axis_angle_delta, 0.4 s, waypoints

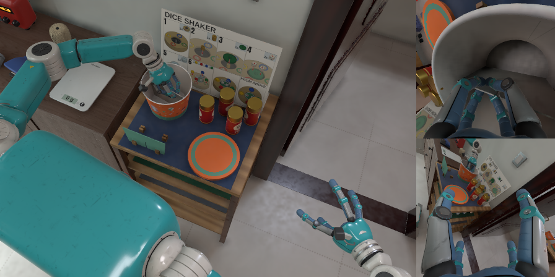R 336 -486 325, 57 76 -33, 78 -62 -8, 126, tips 0 -73 123, 72 0 123, 0 72 123, -72 0 123. L 537 99 99, -1 -48 -87, -68 65 -35, 4, tips 0 9 123, 9 0 123, 0 -8 123, -8 0 123. Camera -47 -351 1150, 41 21 -88, 51 -86 3

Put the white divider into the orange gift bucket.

right position: 0.0 0.0 0.0
left position: 0.0 0.0 -0.5; rotation: 0.88 -0.34 0.34 0.1; gripper: 1.6; thumb: 0.0 0.7 0.0; index: 0.8 0.0 0.0; middle: 0.0 -0.8 0.0; ring: -0.8 0.0 0.0
